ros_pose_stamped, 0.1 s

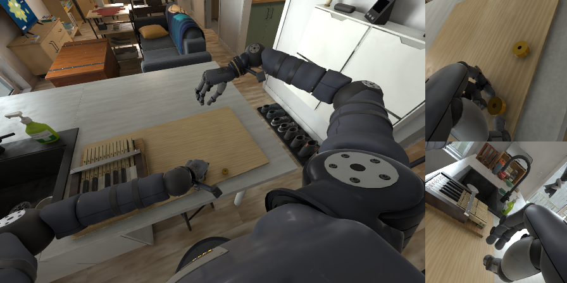R 520 -282 1132, 11 42 -90, 24 87 43, 14, tips 15 32 124, 24 61 125, 6 61 126, -10 40 66, -21 39 59. L 353 -152 919, 0 0 -100, -60 80 0, 17, tips 17 -25 107, 17 -69 108, 6 -44 74, -10 -40 66, -21 -39 60. Base. Camera 113 -42 1496, 51 -34 -79, -55 -83 0
right_pose: {position: {x: 0.5195, y: -0.2816, z: 1.1323}, orientation: {x: 0.130, y: 0.966, z: 0.219, w: 0.030}}
right_gripper: {position: 0.0142}
right_thumb: {thumb_x: 0.0152, thumb_y: 0.0319, thumb_z: 0.1242}
right_index: {index_x: 0.0236, index_y: 0.0608, index_z: 0.1254}
right_middle: {middle_x: 0.0059, middle_y: 0.0613, middle_z: 0.1257}
right_ring: {ring_x: -0.0101, ring_y: 0.0405, ring_z: 0.0656}
right_little: {little_x: -0.0211, little_y: 0.0395, little_z: 0.0590}
left_pose: {position: {x: 0.3529, y: -0.1520, z: 0.9189}, orientation: {x: 0.315, y: -0.949, z: 0.000, w: 0.001}}
left_gripper: {position: 0.0168}
left_thumb: {thumb_x: 0.0170, thumb_y: -0.0248, thumb_z: 0.1068}
left_index: {index_x: 0.0170, index_y: -0.0694, index_z: 0.1082}
left_middle: {middle_x: 0.0064, middle_y: -0.0439, middle_z: 0.0739}
left_ring: {ring_x: -0.0098, ring_y: -0.0401, ring_z: 0.0662}
left_little: {little_x: -0.0214, little_y: -0.0388, little_z: 0.0599}
base: {forward: 0.0000, left: 0.0000, turn_left: 0.000}

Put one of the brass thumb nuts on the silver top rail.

right_pose: {position: {x: 0.5195, y: -0.2813, z: 1.1323}, orientation: {x: 0.130, y: 0.966, z: 0.219, w: 0.030}}
right_gripper: {position: 0.0143}
right_thumb: {thumb_x: 0.0152, thumb_y: 0.0322, thumb_z: 0.1249}
right_index: {index_x: 0.0234, index_y: 0.0604, index_z: 0.1252}
right_middle: {middle_x: 0.0059, middle_y: 0.0614, middle_z: 0.1257}
right_little: {little_x: -0.0208, little_y: 0.0395, little_z: 0.0591}
left_pose: {position: {x: 0.3528, y: -0.1518, z: 0.9190}, orientation: {x: 0.316, y: -0.949, z: 0.000, w: 0.001}}
left_gripper: {position: 0.0095}
left_thumb: {thumb_x: 0.0180, thumb_y: -0.0298, thumb_z: 0.1067}
left_index: {index_x: 0.0180, index_y: -0.0644, index_z: 0.1082}
left_middle: {middle_x: 0.0064, middle_y: -0.0438, middle_z: 0.0734}
left_ring: {ring_x: -0.0099, ring_y: -0.0400, ring_z: 0.0657}
left_little: {little_x: -0.0212, little_y: -0.0388, little_z: 0.0600}
